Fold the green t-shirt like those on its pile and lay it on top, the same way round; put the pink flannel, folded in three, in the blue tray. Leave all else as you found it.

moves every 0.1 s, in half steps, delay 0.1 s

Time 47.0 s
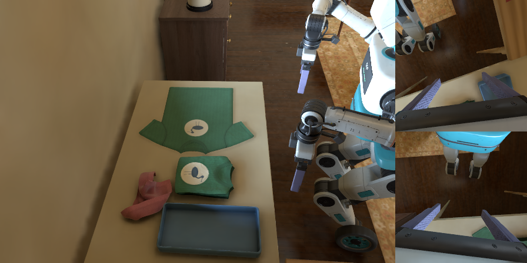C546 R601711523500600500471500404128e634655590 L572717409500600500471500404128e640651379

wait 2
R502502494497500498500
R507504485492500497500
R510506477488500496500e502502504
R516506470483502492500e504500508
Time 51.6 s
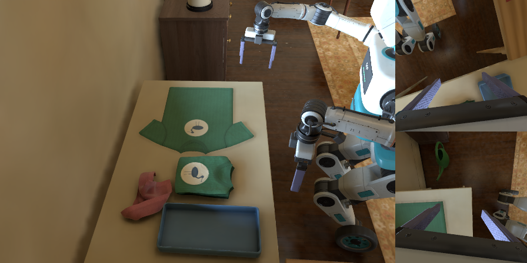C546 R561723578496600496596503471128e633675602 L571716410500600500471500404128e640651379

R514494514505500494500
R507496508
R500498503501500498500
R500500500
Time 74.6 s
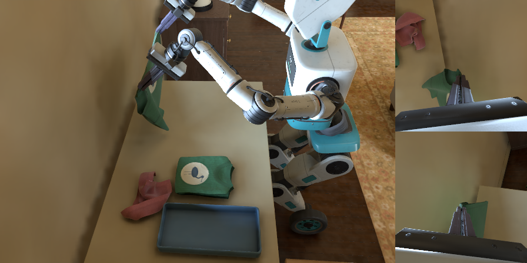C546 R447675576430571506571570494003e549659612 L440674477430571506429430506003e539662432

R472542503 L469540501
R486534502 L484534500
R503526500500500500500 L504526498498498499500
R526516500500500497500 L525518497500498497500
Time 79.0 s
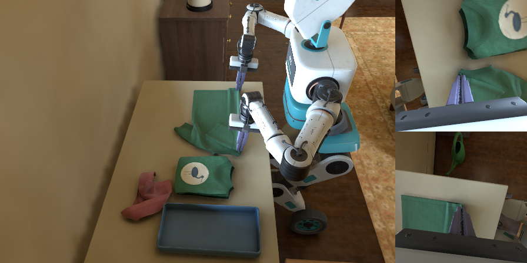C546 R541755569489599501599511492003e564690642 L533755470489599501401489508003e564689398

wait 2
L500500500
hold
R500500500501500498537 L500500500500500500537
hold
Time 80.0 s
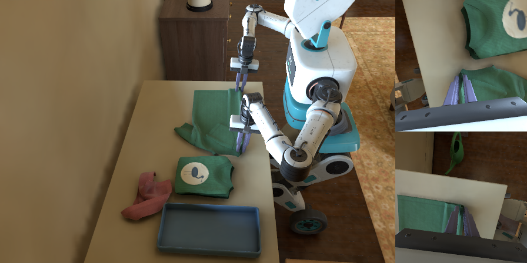C546 R541755569490599501599510492037e564691642 L533755470489599500401489508035e564689398

hold
hold
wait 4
R507484501500500497500 L507484501501500496500
R509464502501498493500 L510466503501500493500
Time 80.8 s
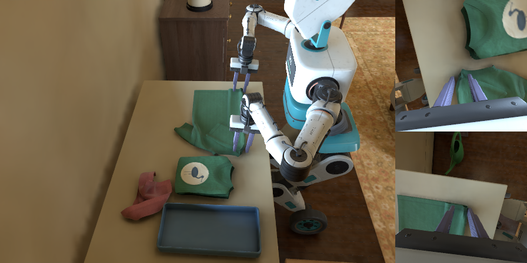C546 R541755569490600501599510492040e564691642 L533755470490599500401490508040e564689398

R493444502499498492500e496488499 L495446506499500492500e482472513
R475434503499500492500 L476436514499500492500
R462450503501502493500e489460488 L461446520499500494500
R452470503501500496500e489468488 L451468523499500494500
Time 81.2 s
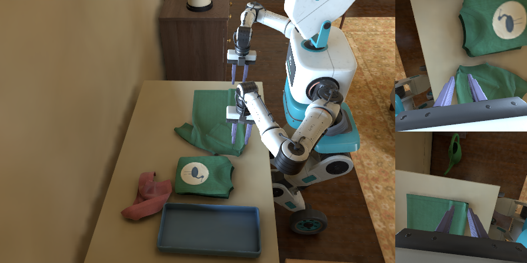C546 R539743569496600500600504493040e563687641 L531743472496600500400496508040e560684400

R445484502500500497500 L440482527
R438492504500500497500 L431486532
R433494503 L425488533500500500500
R432494502500500500500 L421492535500500497500
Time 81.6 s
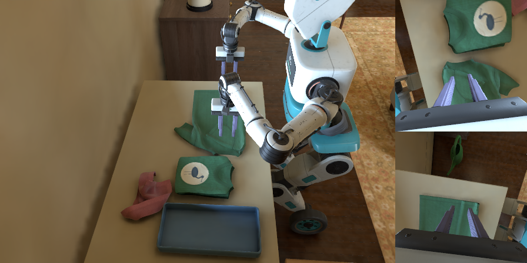C546 R524739570499600500600501493040e558683636 L515738479499600500400499508040e548682412

R432496502500500500500 L420496536
R432498505500500497500 L420498536500500500500e460492557
R435500505 L423498536e463488560
R438502501 L426500535
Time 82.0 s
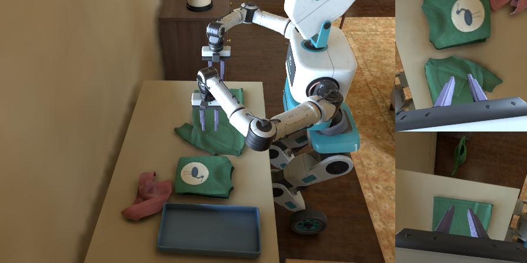C546 R509739571501600500600499493040e553683630 L498737487501600500400501508040e538680425

R439508503 L427504537
R441512504 L427510537
R442516502 L429512538
R443518504e484496472 L431514535
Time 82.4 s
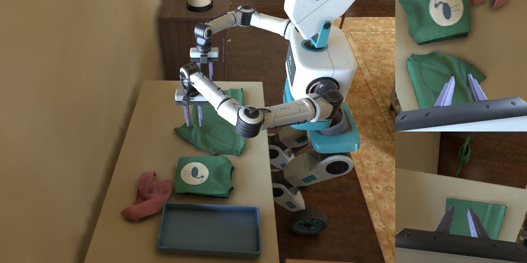C546 R496741571501600500600499493040e548684623 L482739495501600500400501508040e531681440

R455516502e487500477 L444514529
R468510502e489502481 L460512522
R484506500 L477506513
R494502501
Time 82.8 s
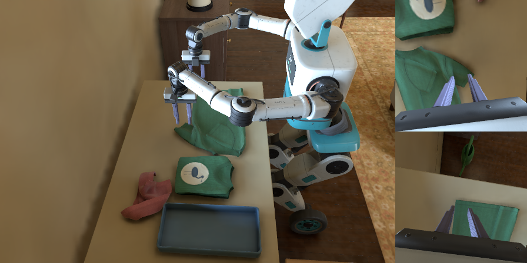C546 R489744572501600500600499493040e546684619 L473741500501600500400501508040e529681449

hold
hold
R497508500 L500510500
R496518502 L499520502
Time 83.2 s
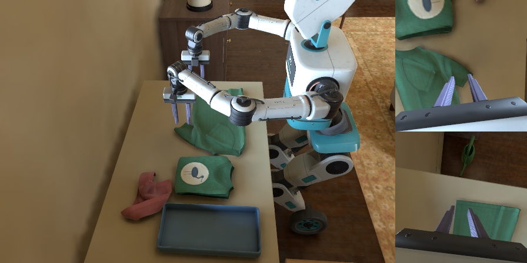C546 R488744572500600500600500493040e546684619 L473741500500600500400500508040e529682450

R493528502 L496534502
R492534501 L495542503
R492538501 L496546502
R493536502502502501500 L496544502
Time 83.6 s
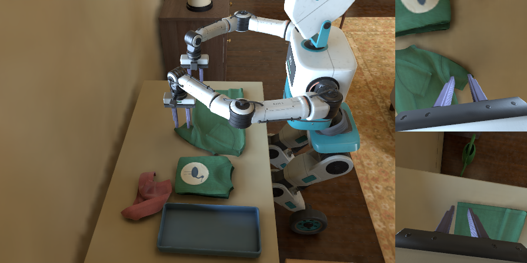C546 R487750572500600500600500493040e546687618 L472749501500600500400500508040e528685451

R493530502 L498536503
R496522502 L498526503
L499514502
R499504502
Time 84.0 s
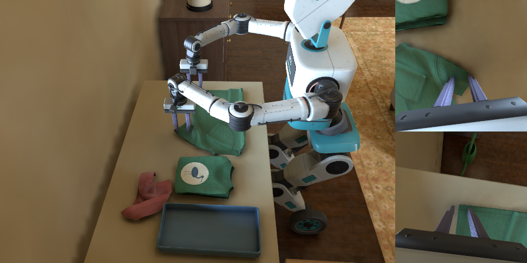C546 R486756572500600501600500492040e545690618 L471756501500600500400500508040e528689451

hold
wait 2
R500502500 L500502500
L500504500
R500504500 L500506500
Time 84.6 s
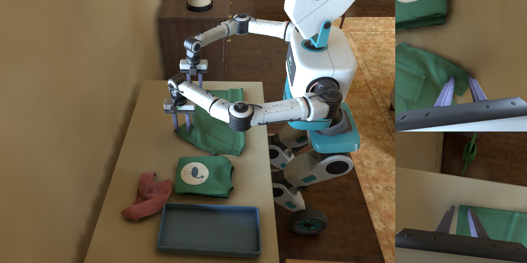C546 R486757573500600500600500492040e545691618 L471757501500600500400500508040e528690452

L500506500
R500504500 L500508500
L500508500
R500504500 L500506500
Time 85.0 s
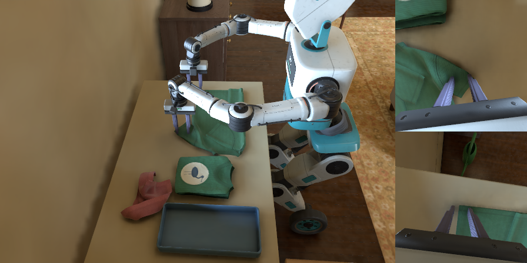C546 R486757573500600500600500492040e545691618 L471758501500600500400500508040e528690452

hold
R500504500 L500506500
hold
R500504500
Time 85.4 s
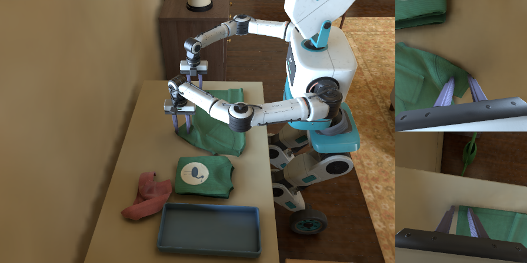C546 R486758572500600501600500492040e545691618 L471758501499600500400499508040e528690452

hold
R500504500
R500506500
hold
hold
R500504500500500500497 L500506500501500498497
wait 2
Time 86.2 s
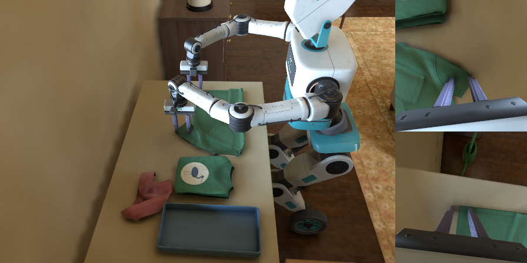C546 R486758572500600500600500492039e545692618 L471758501500600501400500508040e528690451

R500506500500500500497
L500506500498500499497
R497504500499500502497
L501508498500500500497
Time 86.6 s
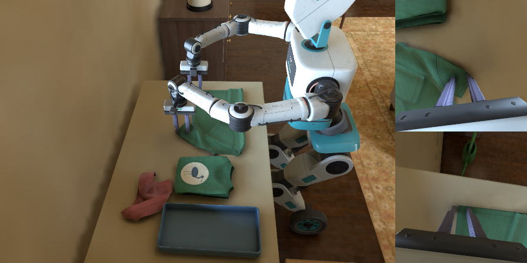C546 R486758572500600500600500492032e546692618 L471758501500600500400500508035e528690452

R499506502500500500497
L501508498500500497497
R500506500500500500497
L500508500498500499497
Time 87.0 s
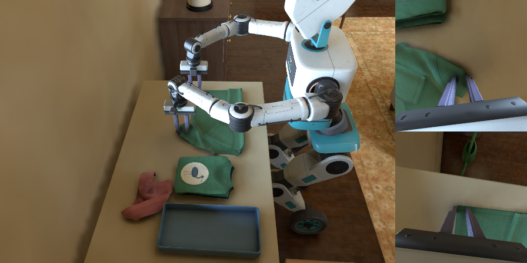C546 R486758572500600500600500492026e546692618 L471758501500600500400500508029e528690452

R497506500500500500497
L503508500500500500497
R499506502502500501497
L501510498500500497497
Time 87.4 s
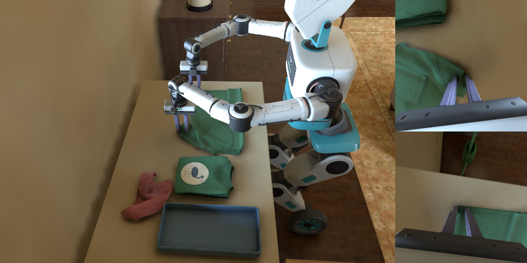C546 R486758572500600500600500492021e545692618 L471758501499600500400499508024e528690451

R499506502500500500497
L500510500498500499497
R499506502500500500497
R499508502 L501508498500500500497
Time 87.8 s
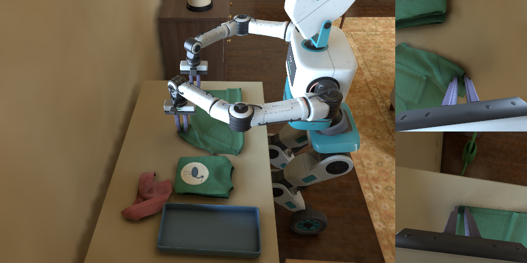C546 R486758572500600500600500492016e545692618 L471758501500600500400500508019e528690452

R499508502500500500497
L501510498500500497497
R499508502500500500497
L501508498498500499497
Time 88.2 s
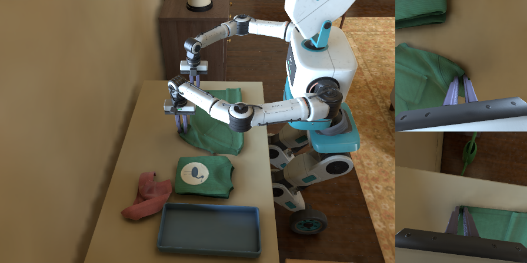C546 R486758572500600500600500492011e546692618 L471758501500600500400500508015e528691452

R499506502500500500497
L500510500500500500497
R499508502502500501497
L501508498500500497497
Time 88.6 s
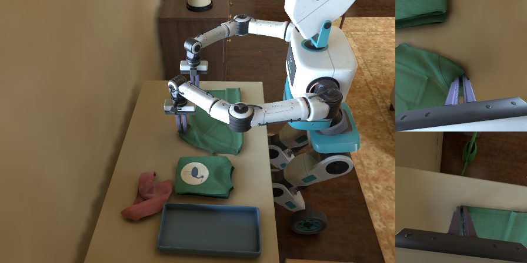C546 R486758572500600500600500492003e546692618 L471758501499600500400499508010e528690452

R499506502500500500500
hold
R499508502
hold
hold
R500506500 L501510498
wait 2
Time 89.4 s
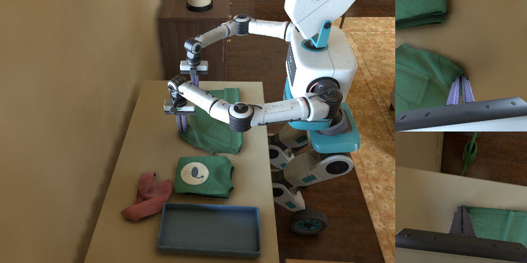C546 R486758572499600500600501492003e546692618 L471758501500600500400500508006e528691452

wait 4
R499502502 L495500496
R499498502 L491488495
R500490500 L488474493
R503482500 L491460493
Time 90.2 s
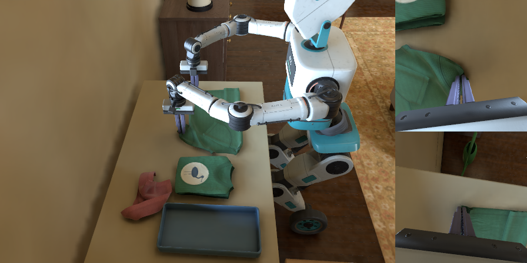C546 R486757572500600500600500492003e546691618 L470755500501600500400501508006e528689453

R504480501 L498452493
R506480499 L505450494
R508478499 L513452493
R513478500 L521454493
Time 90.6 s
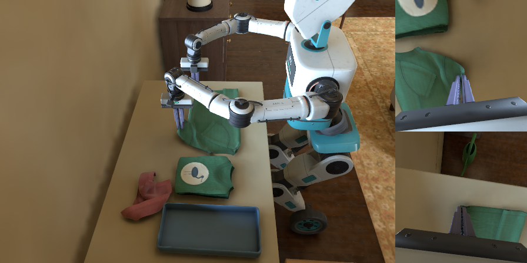C546 R487752572500600500600500492003e546689619 L471745499500600500400500508006e528684451

R516480500 L524458496
R514482498 L527462496500502500500
R514484498500500503500 L531468496499502502500e510478472
R517488498499500507500 L534470496500500503500
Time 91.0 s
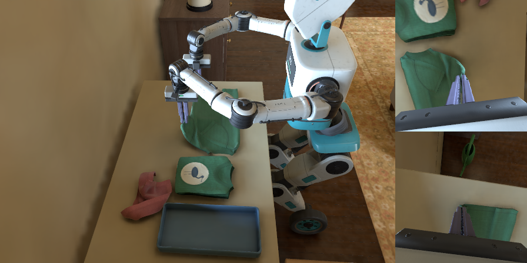C546 R490749572499600500600501492003e547688621 L476737498500600500400500508006e529682447

R518488499501500508500 L538470497502500504500
R520490501501500508500 L541472497501500506500
R518492499500500510500 L542478495499500504500
R518494499501500511500 L544484496500500503500
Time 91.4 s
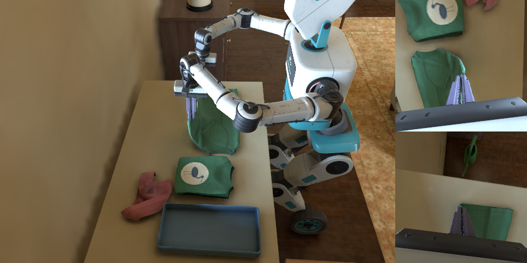C546 R494746572492600501599508492003e550687626 L484731497495600500400495508006e532678440

R518496499501500511500 L545490495502500504500
R518498499501500511500 L545498495501500506500
R520502498500500513500e518494525 L545504498499500507500
R518506499502500514500 L544510499501500508500
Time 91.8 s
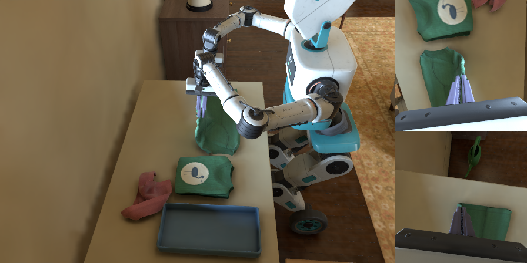C546 R498745572483598501598517492003e553687631 L494729497491600501401491508006e535678432

R518506499502500514500 L544516499501500508500
R518510499502500514500 L542522498501500508500
R517510498502500514500 L540522498501500508500
R515508497500500516500 L540524498501500508500
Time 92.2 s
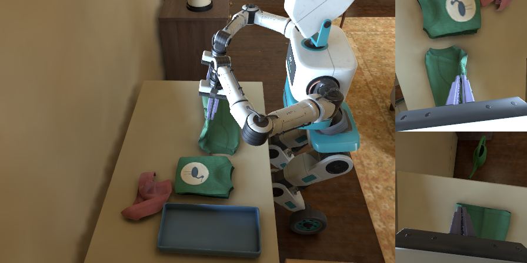C546 R503747571470595502595530492003e558688636 L505733496482598502402482508006e538680424

R513510500500500516500 L536526500501500508500
R513510500502500514500 L534528502501500508500
R513512500502500514500 L531532499501500506500
R510514500502500514500 L531536499501500506500
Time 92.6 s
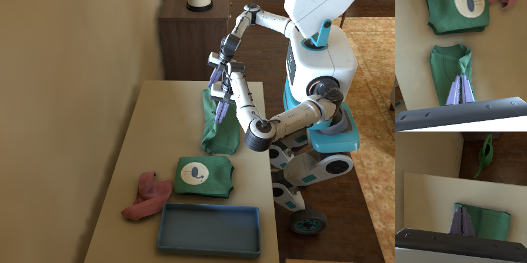C546 R505749571459591503591541493003e561689639 L512739496476597502403476508006e540683421

R509516502502500514500 L528540500501500506500
R510516500500500516500 L526540500501500506500
R510516497502500517500 L523542500501500506500
R508516499502500514500 L520540501
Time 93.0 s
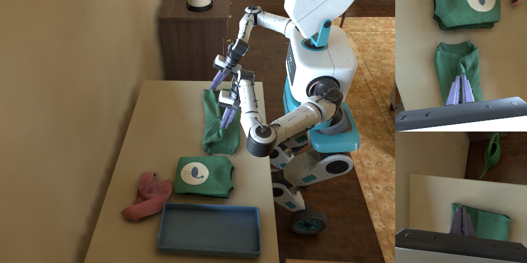C546 R507752571450587504586550493003e562692641 L518747496472596503404471508006e541686420

R508514499501500511500 L516534500499500502500e500510497
R506512499501500508500e502508501 L510524500
Re500502500 L506512499
L503504500500500500500
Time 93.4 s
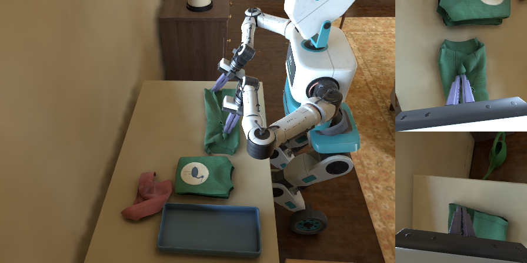C546 R509755571443582505582557493003e563695641 L521754496470595502405470508006e541689420

R502500501500500500500
hold
hold
hold
L496490499
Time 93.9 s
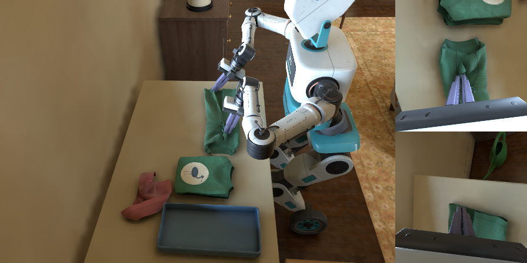C546 R509755571443582505582557493003e563695641 L521754496470595502405470508006e541689420

L493478499502500501500
L487466500
L482462501
L476468501499500502500
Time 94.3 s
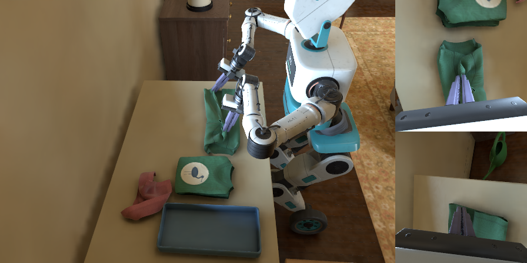C546 R509755571443582505582557493003e563695641 L519750496469595503405469508006e541687419

L472476500
L460482502500500503500
L452486503501500506500
L458492502501500506500
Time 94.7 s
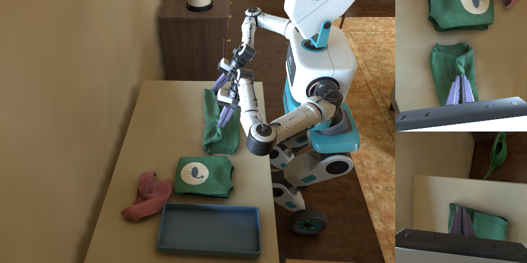C546 R509755571443582505582557493003e563695641 L511743497468595503406468508006e541684420

L472498500501500506500
L492516501501500508500
L507532501501500511500
L516540500500500513500
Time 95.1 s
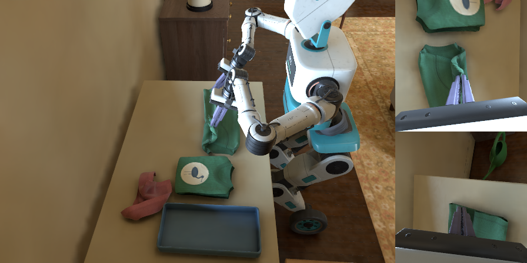C546 R509755571443582505582557493003e563695641 L506744497464593503407464508006e540685420

L517538501500500513500
L514530501503500510500
L513520500502500507500e504508495
L507510501e500498500
